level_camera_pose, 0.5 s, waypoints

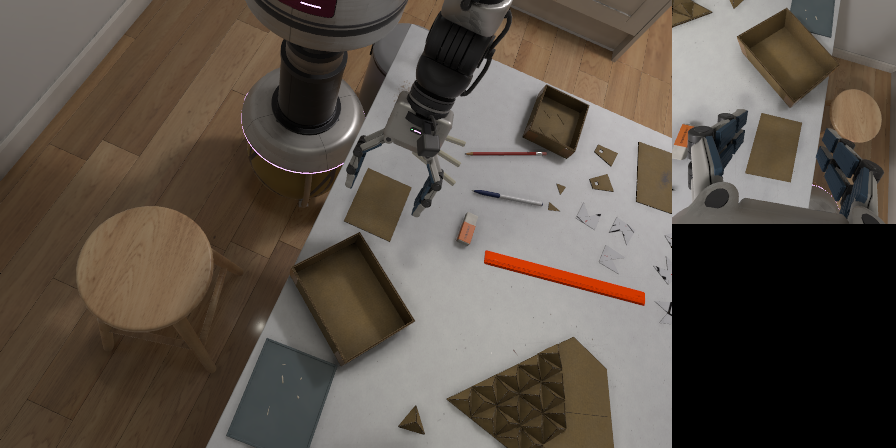R 183 679 345, -18 88 -43, -93 -1 37, 104. Camera 1521, 14 92 38, 99 -15 0
R546670336482588457407499537104

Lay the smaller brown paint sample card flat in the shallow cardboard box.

R547687337482588457408500538104
